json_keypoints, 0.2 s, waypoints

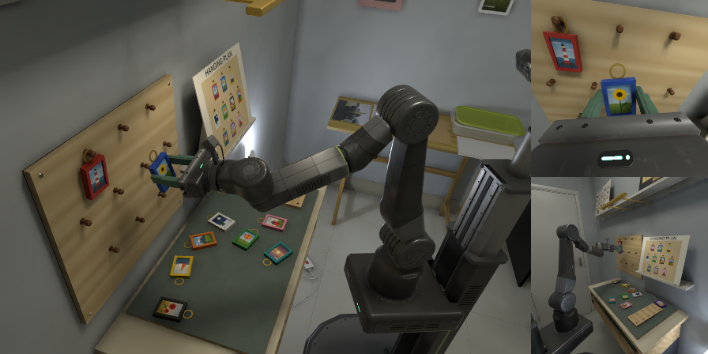R 718 1 432, 89 -41 -17, -38 -90 19, 57. Base. Camera 574 741 953, -10 -80 -59, -100 8 6
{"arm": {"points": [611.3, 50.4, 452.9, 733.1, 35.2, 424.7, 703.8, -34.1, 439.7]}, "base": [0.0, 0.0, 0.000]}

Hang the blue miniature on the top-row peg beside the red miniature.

{"arm": {"points": [641.9, 38.2, 483.9, 765.6, 23.7, 481.5, 740.3, -38.1, 482.9]}, "base": [-0.4, 0.1, 0.000]}
